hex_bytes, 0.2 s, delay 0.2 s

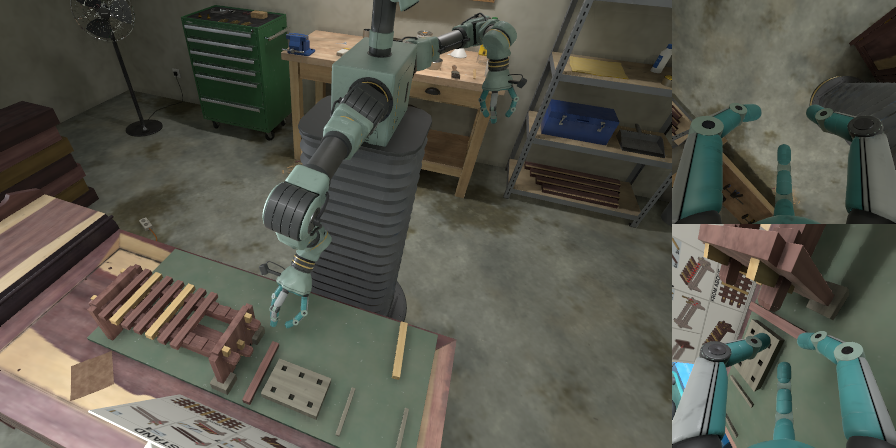R -129 852 561, -37 74 -57, 33 67 66, 36, tips 0 -26 147, 23 13 147, -22 13 146. L 555 545 1171, 22 97 -14, -49 -2 -87, 59, tips 0 37 146, 33 -19 147, -33 -19 147. Base. Camera 969, 2 67 74, 100 -3 0

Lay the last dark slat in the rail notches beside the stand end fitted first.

80480A8577F980980ABE3800800800800800800800800800800800800800800800947800800800800800800800800800800800800
